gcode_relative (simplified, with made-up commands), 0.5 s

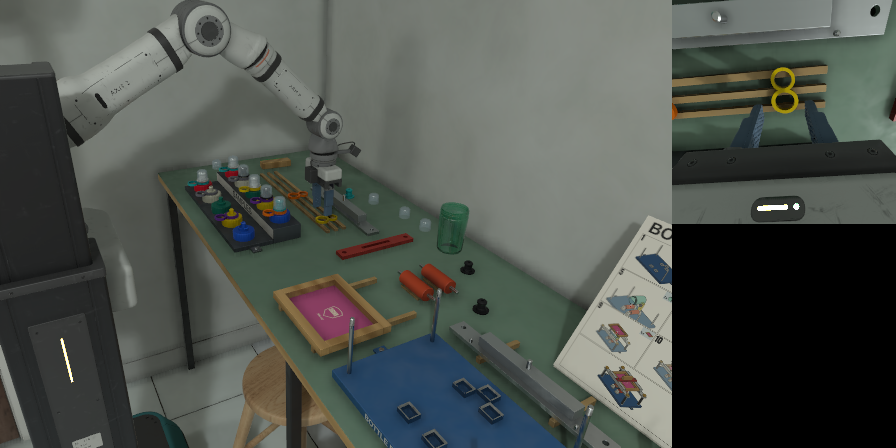R 106 -641 49, 0 0 -100, -100 0 0, 48. Base. Camera -986 -26 631, 76 -46 -45, -50 -86 3

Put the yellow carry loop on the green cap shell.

G91 G1 X-0.2 Y-0.2 Z-12.3
